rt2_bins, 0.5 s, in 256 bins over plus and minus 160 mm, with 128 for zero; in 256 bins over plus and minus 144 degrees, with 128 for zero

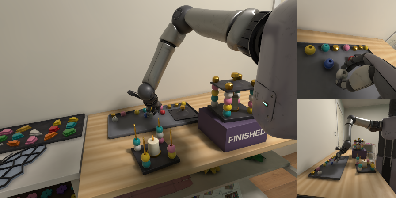R 432 -433 862, 31 -16 -94, -47 -88 0, 22, tips 13 22 105, 20 57 105, 6 57 105, -8 34 55. Base. Camera 255 316 1239, 22 -91 -36, -98 -20 -9

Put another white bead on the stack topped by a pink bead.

0 101 186 187 128 128 125 237 128 132 127 128 124 127 127 124 127 128 128 126 128 128 128
